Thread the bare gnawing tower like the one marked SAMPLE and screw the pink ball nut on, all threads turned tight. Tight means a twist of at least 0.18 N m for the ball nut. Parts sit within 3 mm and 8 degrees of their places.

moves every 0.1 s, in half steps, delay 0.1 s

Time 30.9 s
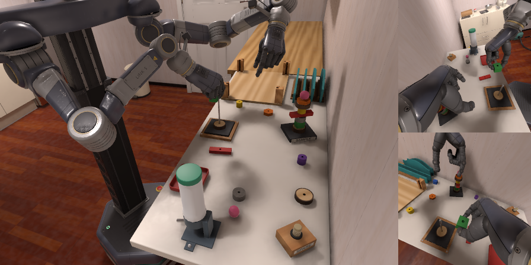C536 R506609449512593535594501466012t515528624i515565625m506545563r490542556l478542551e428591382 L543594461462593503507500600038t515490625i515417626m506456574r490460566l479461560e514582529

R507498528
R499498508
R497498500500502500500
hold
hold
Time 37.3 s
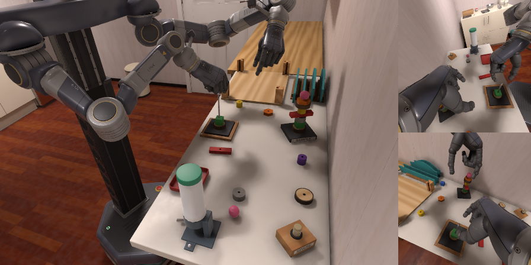C536 R508611462512593536595500467022t515521624i515573626m506543574r490540566l479539559e436591390 L543594465462593502504500600038t515490625i515417626m506456574r490460566l479461560e513582533

B500499562
B499500567
B499500568
B500499564
B500499556
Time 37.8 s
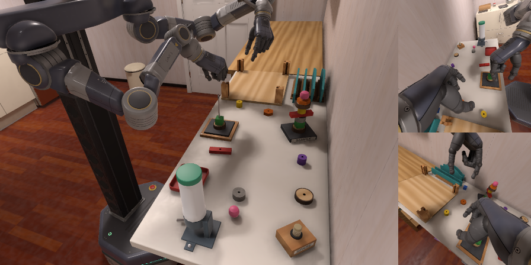C536 R508611492503593537600500493022t515521624i515573626m506543574r490540566l479539559e458591405 L542594504463593492478500598038t515490625i515417626m506456574r490460566l479461560e492582563

B500499544
B500500529
B500500513
hold
hold
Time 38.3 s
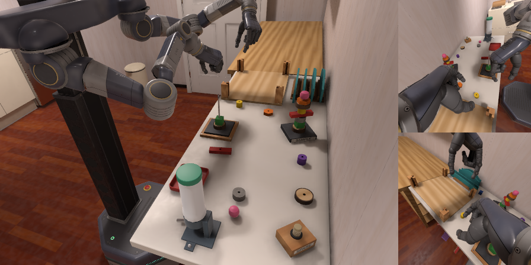C536 R506611505498593537600500505022t515521624i515573626m506543574r490540566l479539559e465591411 L537594521464593487466500594038t515490625i515417626m506456574r490460566l479461560e484582572

hold
hold
hold
R489500483500498500500t500498501i500501500 L494506477500498500500t500498500i500502500
R478502461500494500500 L490514451500496500500t500493500i500507500m500500498r500499499l500499499
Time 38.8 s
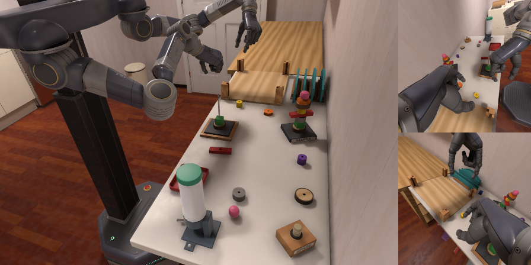C536 R505611503498593537600500505023t515520624i515573626m506543574r490540566l479539559e464592410 L537595519464593487466500594037t515489625i515418626m506456574r490460566l479461560e484582571

R466506437500488500500t500499500i500501500 L487522422500494500500t500497500i500503500m500500499r500499500l500499500
R457508421500486500500e465526420 L485528403500492500500t500501500i500498500m500500501e509528480
R452508415500486500500e455526415 L482532395500490500500m500500501r500500501e509526477
R451508413500484500500e445528416 L482532395500490500500e513526471
R451510413500484500500e436530418 L482532395499490498500e516526466
